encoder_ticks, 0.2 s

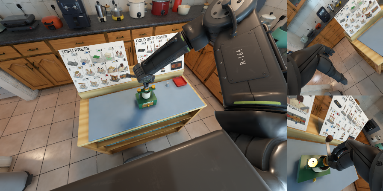R joints 117 22 -140 112 67 -66 131, 515 -159 1002, -2 -1 -100, 79 -61 -1, 20, tips 14 23 104, 20 55 106, 5 56 105, -8 34 51, -18 33 47. L joints 67 124 -59 121 106 -57 1, 326 489 1186, 0 0 -100, -100 0 0, 81, tips 13 10 103, 18 -89 104, 3 -89 105, -11 -90 102, -24 -88 86. Torso joints 805. Base. Head -17 54. Camera 122 -19 1465, 56 -17 -81, -29 -96 0
3378,2302,453,3320,2806,1293,3541,20,14,23,104,20,55,106,5,56,105,-8,34,51,-18,33,47,2812,3461,1381,3429,3258,1405,2064,81,13,10,103,18,-89,104,3,-89,105,-11,-90,102,-24,-88,86,805,0,0,2048,1853,2667

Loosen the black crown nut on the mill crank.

3339,2486,507,3388,2594,1442,3194,5,13,37,100,19,47,103,5,49,103,-8,34,50,-17,33,45,2813,3462,1381,3427,3259,1403,2061,81,13,10,103,18,-89,104,3,-89,105,-11,-90,102,-24,-88,86,803,0,0,2048,1853,2667
